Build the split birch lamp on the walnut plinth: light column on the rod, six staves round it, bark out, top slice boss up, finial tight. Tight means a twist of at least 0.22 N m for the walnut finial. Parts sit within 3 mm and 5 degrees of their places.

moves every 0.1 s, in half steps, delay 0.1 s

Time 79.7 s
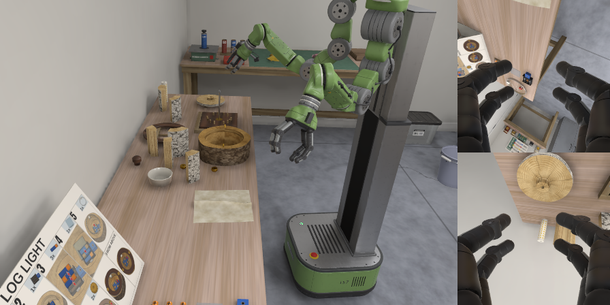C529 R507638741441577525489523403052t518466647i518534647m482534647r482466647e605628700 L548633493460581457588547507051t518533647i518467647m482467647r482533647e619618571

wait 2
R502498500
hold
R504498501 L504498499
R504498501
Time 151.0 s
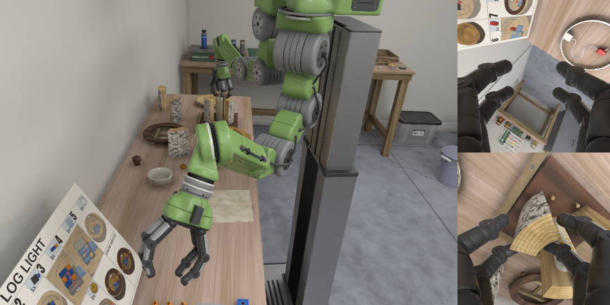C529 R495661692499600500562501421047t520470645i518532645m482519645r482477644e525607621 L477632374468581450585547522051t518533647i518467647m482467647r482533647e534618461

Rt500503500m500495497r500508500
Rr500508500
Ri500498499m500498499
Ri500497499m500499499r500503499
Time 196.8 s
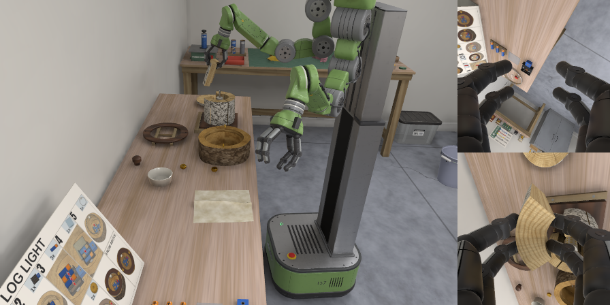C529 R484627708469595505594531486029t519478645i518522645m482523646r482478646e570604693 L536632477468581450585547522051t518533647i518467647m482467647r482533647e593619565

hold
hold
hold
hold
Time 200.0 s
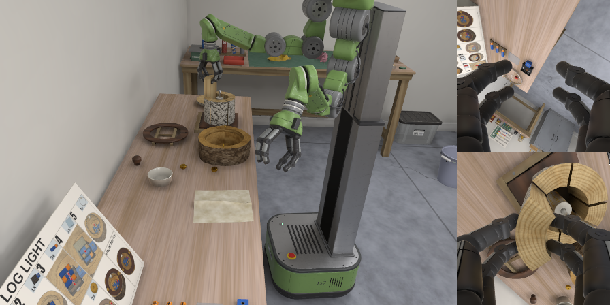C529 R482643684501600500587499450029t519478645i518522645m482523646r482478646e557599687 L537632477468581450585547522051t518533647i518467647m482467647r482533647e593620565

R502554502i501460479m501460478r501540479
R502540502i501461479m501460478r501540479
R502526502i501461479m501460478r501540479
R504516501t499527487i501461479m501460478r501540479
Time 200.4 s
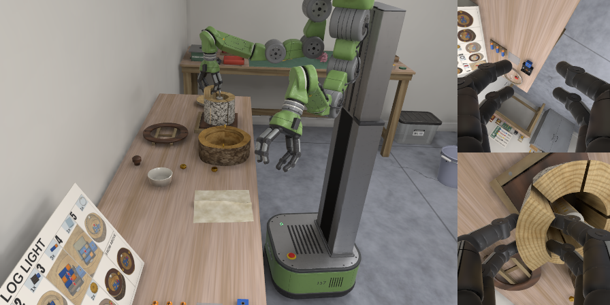C529 R482654684501600500587499450029t519478645i518522645m482523646r482478646e558605687 L537632477468581450585547522051t518533647i518467647m482467647r482533647e593620565

R504510501i501460479m501460478r501540479
R502510502i501460479m501459478r501540479
R502510502i501461479m501459478r501540479
R502508502i501461479m501459478r501540479
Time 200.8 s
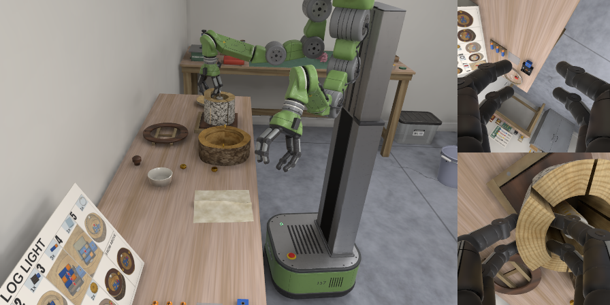C529 R482657684500600500587500450029t519478645i518522645m482523646r482478646e558606687 L537632477468581450585547522051t518533647i518467647m482467647r482533647e593620565

R502510502i501461479m501459478r501540479
R502512502i501461479m501459478r501540479
R502512502i501461479m501459478r501540479
R502512502i501460479m501459478r501540479
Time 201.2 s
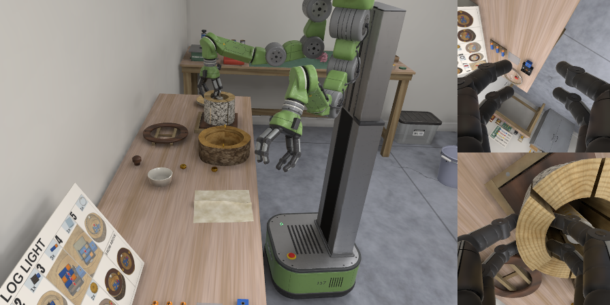C529 R482660684500600500587500450029t519478645i518522645m482523646r482478646e558608687 L537632477468581450585547522051t518533647i518467647m482467647r482533647e593620565

R502510502i501460478m501459477r501540478
Ri501461478m501459477r501540478
Ri501461479m501459478r501540479
Ri501461479m501459478r501540479
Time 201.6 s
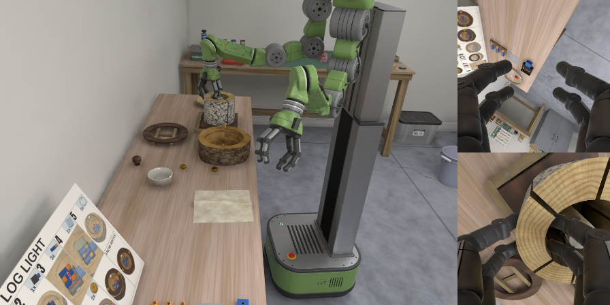C529 R482661684500600500587500450029t519478645i518522645m482523646r482478646e558608687 L537632477468581450585547522051t518533647i518467647m482467647r482533647e593620565

Ri501461479m501459478r501540479
Rt500514495i501478492m501477492r501522492
Rt500499500i500499500m500499500r500501500
Ri500501500m500501500r500499500
Rt500499500i500501500m500501500r500499500
Rt500499500i500501500m500501500r500499500
Rt500498500i500502500m500502500r500498500
Rt500496500i500504500m500503500r500497500
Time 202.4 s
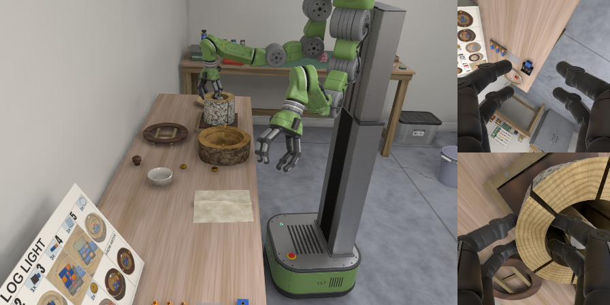C529 R482661684500600500587500450034t519475646i518525646m482526646r482475646e558608687 L537632477468581450585547522051t518533647i518467647m482467647r482533647e593620565

Rt500497500m500504500
Rt500499500i500504500
Rt500501500
hold
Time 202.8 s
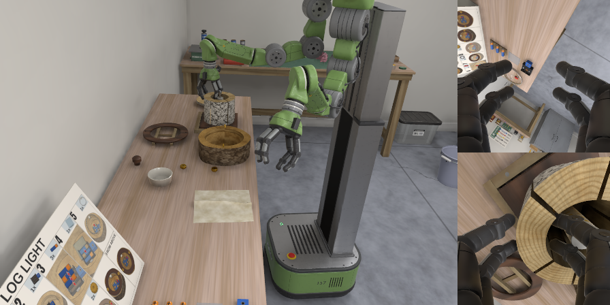C529 R482662685500600500587500450039t519472646i518527645m482528646r482472646e558608687 L537632477468581450585547522051t518533647i518467647m482467647r482533647e593620565

Ri500504500m500503500
R504498499
hold
R504492499
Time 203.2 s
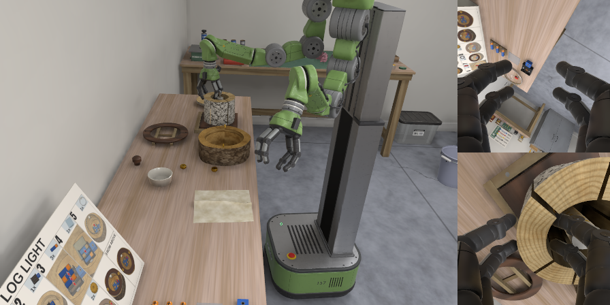C529 R481662685500600500587500450039t519473646i518527645m482528646r482472646e558608687 L537632477468581450585547522051t518533647i518467647m482467647r482533647e593620565

R504484499m500503500
R504466501
R503446504500500502500t500499500i500500501m500501500r500498500
R499434510501502508500t500498500m500500501
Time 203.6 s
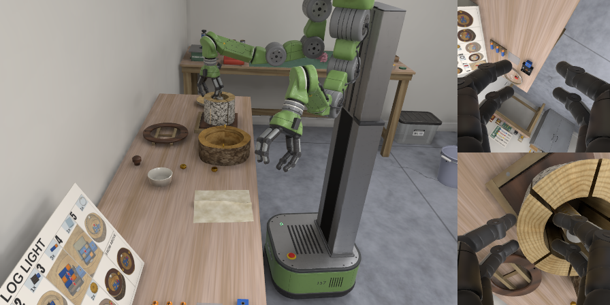C529 R482655685499600500587500450042t519473646i518530646m482531646r482472646e558606687 L537632477468581450585547522051t518533647i518467647m482467647r482533647e593620565

R497434521500504514500t500498501i500500501
R495446537501506522500r500499500
R493466551500510530500t499499500r500499500
R491484566501514536500t499499500
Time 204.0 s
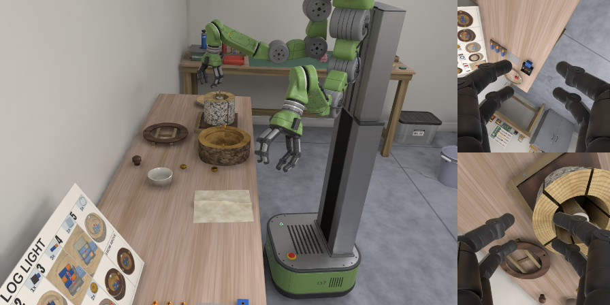C529 R480643691483599501583514446044t519470646i518530647m482531647r482470646e564606689 L537632477468581450585547522051t518533647i518467647m482467647r482533647e593620565

R491494576503516536500
R493498582504516532500
R494500586505516523500e527522516
R496502587504518514500e510506517
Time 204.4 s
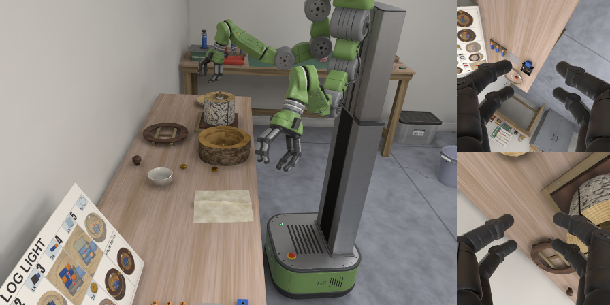C529 R477643709462592506570534437045t518470646i518531647m482531647r482470646e572614693 L537632477468581450585547522051t518533647i518467647m482467647r482533647e593620565

R498500587503518504500
R500500587499518492500
R502498589495516482500
R505502590492516475500
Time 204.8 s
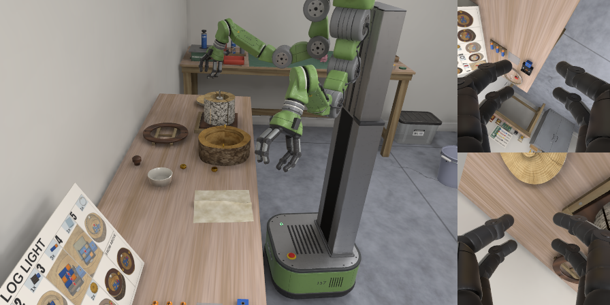C529 R477643728467594510563530428045t518470646i518530647m482531647r482470646e566610699 L537632477468581450585547522051t518533647i518467647m482467647r482533647e593619565

R506510588489516467500
R509524578489514465500
R509544563487512467500
R508566545490510475500
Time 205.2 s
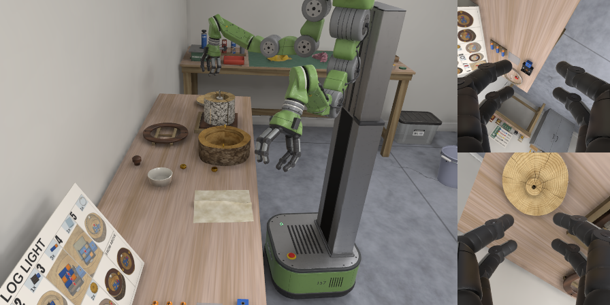C529 R479647743489599505561510421045t518470646i518530647m482531647r482470646e556602707 L537632477468581450585547522051t518533647i518467647m482467647r482533647e593619565

R508584529494506485500
R506590513497502492500
R505580503
R504560499
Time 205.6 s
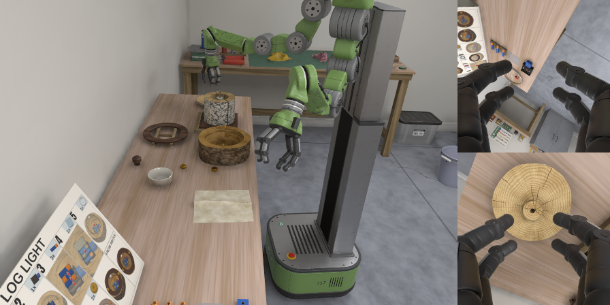C529 R480667748501600499558499419045t518470646i518530647m482531647r482470646e549603714 L537632477468581450585547522051t518533647i518467647m482467647r482533647e593619565

R502540498
R500520498
hold
R502500500
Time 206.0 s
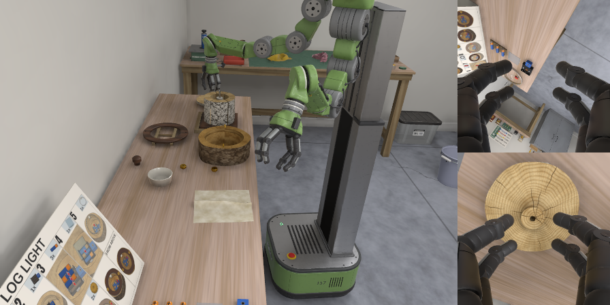C529 R480673748500600500558500419045t518470646i518530647m482531647r482470646e549605714 L537632477468581450585547522051t518533647i518467647m482467647r482533647e593619565

hold
hold
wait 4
R500510500t500501500i500498500m500498500r500501500
R500520500t500508498i500489497m500488497r500511498
